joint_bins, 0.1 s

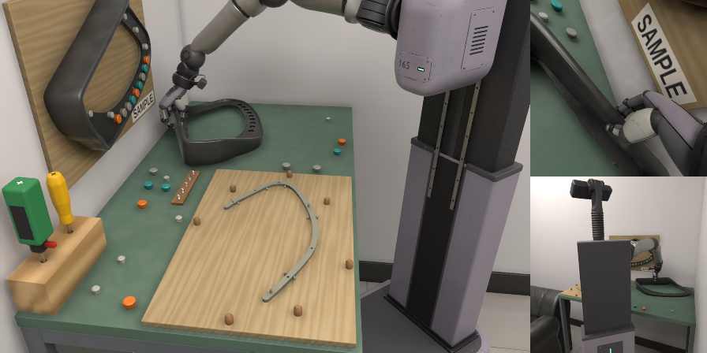R joints 113 61 -1 58 2 -25 -49, 442 -569 52, -16 4 -99, 95 -25 -17, 5, tips 13 31 103, 18 48 104, 6 48 103, -8 36 47. Torso joints 804. Base. Camera 880 645 583, -45 -75 -49, -85 53 -1

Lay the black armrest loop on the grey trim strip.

136 126 121 130 126 124 132 0 128 128 128 128 128 128 128 128 128 128 128 128 128 128 128 128
